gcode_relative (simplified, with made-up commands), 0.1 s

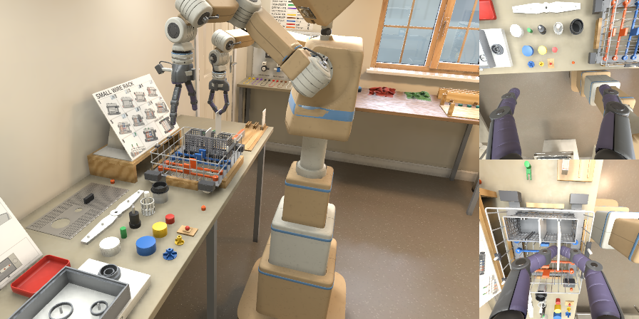R 442 -70 247, 0 0 -100, -100 0 0, 0, tips 0 -9 145, 0 7 146. L 370 423 396, 0 0 -100, 0 -100 0, 126, tips 0 75 146, 0 -74 147. Base. Camera -75 1329 725, 26 -87 -43, -95 -30 3

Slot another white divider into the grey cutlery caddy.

T1 G91 G1 X-0.7 Y-1.3 Z-1.6
